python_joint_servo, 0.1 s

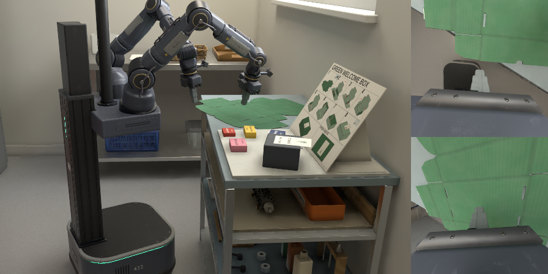R joints 21 34 1 84 -1 62 -20, 496 -327 55, -1 34 -94, 1 -94 -34, 0. L joints -46 57 23 92 -48 58 95, 316 -193 52, 20 1 -98, 1 -100 -1, 0. Torso joints 515. Base. Camera -595 -1858 554, 48 81 -34, 87 -50 2
right.servo_j([0.366, 0.594, 0.014, 1.464, -0.018, 1.084, -0.353])
right.gripper.move(0.000)
left.servo_j([-0.808, 1.000, 0.401, 1.602, -0.833, 1.016, 1.658])
left.gripper.move(0.000)
torso.move(0.515)
base.move(0.000, 0.000, 0.000)

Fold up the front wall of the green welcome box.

right.servo_j([0.366, 0.596, 0.014, 1.463, -0.018, 1.084, -0.352])
right.gripper.move(0.001)
left.servo_j([-0.816, 1.010, 0.389, 1.603, -0.849, 1.000, 1.668])
